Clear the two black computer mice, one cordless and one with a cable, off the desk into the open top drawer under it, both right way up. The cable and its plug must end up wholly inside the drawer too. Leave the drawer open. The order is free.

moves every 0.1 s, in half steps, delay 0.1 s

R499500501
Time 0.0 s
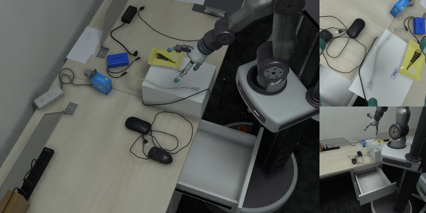C557 R514798487441581504523512597120t500431623i559534623m441534623e588712482

R499504501
R499516501e500516500
R499534501e500534500
R499546501e497544500
R499552501e490544501
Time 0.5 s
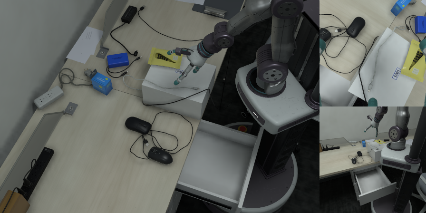C557 R514803487441581504523512597120t500431623i559534623m441534623e587715482

R499550501e492542500
R499544501e497542500
R499540501e500542500
R500540500e501542499
R500540500e503542500
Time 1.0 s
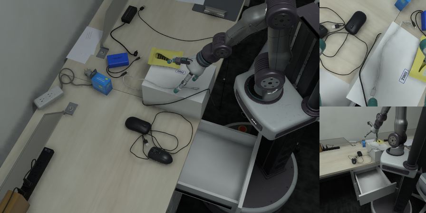C557 R514816487441581504523512597120t500431623i559534623m441534623e586726482

R499540501e503542500
R499532501e510542499
R499518501e513530499
hold
R499500501
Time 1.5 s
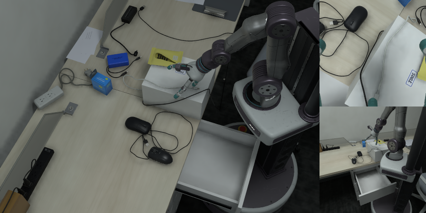C557 R514823487441581504523512597120t500431623i559534623m441534623e588737482

hold
hold
R485504492500496497500t500502500i498499500m502499500
R470510482500490497500t500511500i491495500m509495500
R447520470504482502500t500509503i488493504m512493504
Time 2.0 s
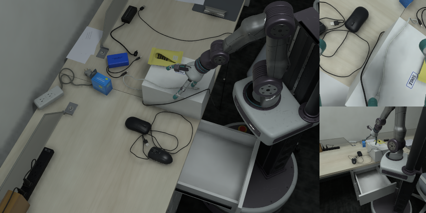C557 R512824485442582503521511597120t500433623i558533623m442533623e587737482

R431530464507476504500t500502500i498499500m502499500
R428532463511472506500t500500499i498499499m502499499
R437530468515470508500i501501498m499501498
R453526473517470509500t500502499i499500499m501500499
R464524479517470509500t500505501i494497501m506497501
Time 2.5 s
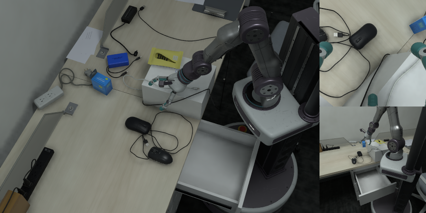C557 R496831477439579497498502600105t500440623i551529624m449529624e568740481

R470522482518470511500t500520501i475485500m525485500
R475522485519472509500t500506501i494496501m506496501
R476524486519472509500t500514500i483490499m517490499
R475530488519472509500t500490498i514508498m486508498
R466544487521474511500
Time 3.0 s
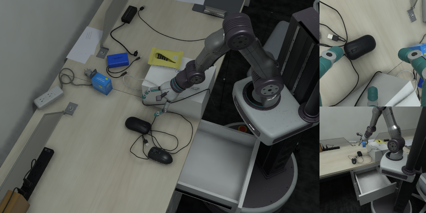C557 R488837473434575495473483595071t500454625i535520625m465520625e557745479

R459556489519474509500
R452566493517480506500
R449570498511488506500
R459560503
R473542506501500501500
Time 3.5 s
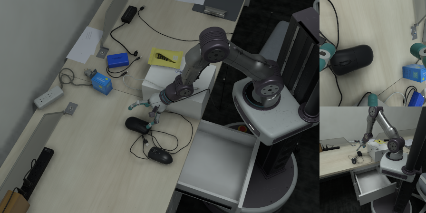C557 R476853470430571494459467585101t500443623i550529623m450529623e540758477

R487520504501500501500
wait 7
R500498503
hold
R501500501
hold
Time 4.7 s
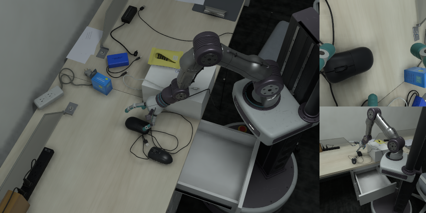C557 R474857471430571494459466585102t500443623i550529623m450529623e535763477

R494504503
R481508506500502500500
R474522510
R471542510500502500500
R478552509500502500500
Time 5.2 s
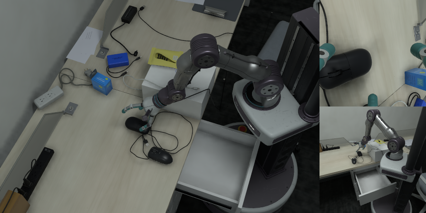C557 R470861472430571495460466585102t500443623i550529623m450529623e533766477

R490550504
R500542503t500501500i498499500m502499500
R501532501
R501520501t500504501i497498501m503498501
R501508501t500508501i492496501m508496501
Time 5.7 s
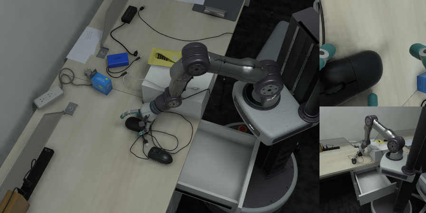C557 R467872473430571495460466585099t500444623i548528623m452528623e526777477

R501502501t500504500i496498500m504498500
R501502501
Rt500500499i498499500m502499500
R500502500t500501500i498499500m502499500
Rt500503500i496498500m504498500
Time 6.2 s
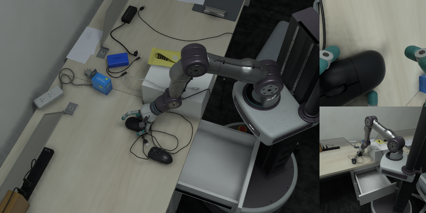C557 R467873473430571495460466585088t500449623i543525623m457525623e525778477

R501502501t500504501
Rt500504500i496498500m504498500
R501502501t500503500i497498500m503498500
R501502501t500503500i496498500m504498500
R501502501i496498500m504498500
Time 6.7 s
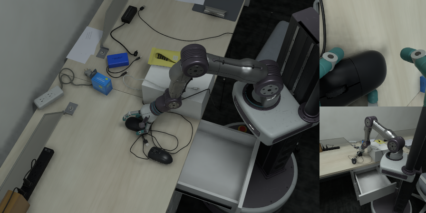C557 R467874473430571495460466585077t500454623i539522623m461522623e525779477

R501502501t500503500i496498500m504498500
Rt500499500i499499500m501499500
R500502500t500504500i494496499m507496499
Rt500509499i488493498m513493498
Rt500512499i486492497m515491497
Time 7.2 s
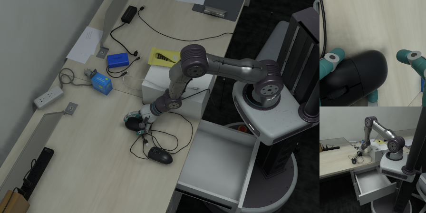C557 R467874473430571495460466585070t500455623i533519623m464521623e525779477

R501500501t500511499
R501494501t500516498i490494497m517490496
R501484501t500516498m517490496
R504470499t500516497i494496498m517490496
R510456499
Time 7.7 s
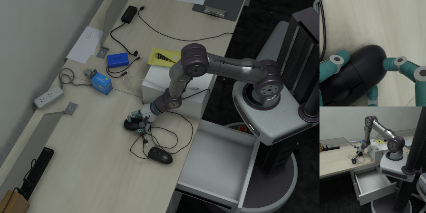C557 R468872473430571495460466585050t500461623i517510619m470518623e525778477

R517450498
R521454497500498500500
R519468496
R510484499
hold
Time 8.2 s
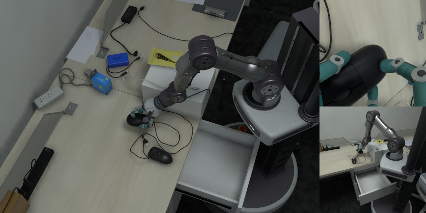C557 R472862472430571495459466585047t500462623i515509618m470518623e531768477

hold
hold
R520490492500498500500
R540482482500494500500
R563472468500490500500
R579464459500486497500
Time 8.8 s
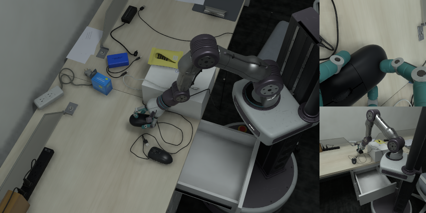C557 R476860470430571493458466584047t500462623i515509618m470518623e533765476

R584464455502484487500
R584470452504482475500
R583476448505480470500
R584482444505478470500
R586492439507474472500
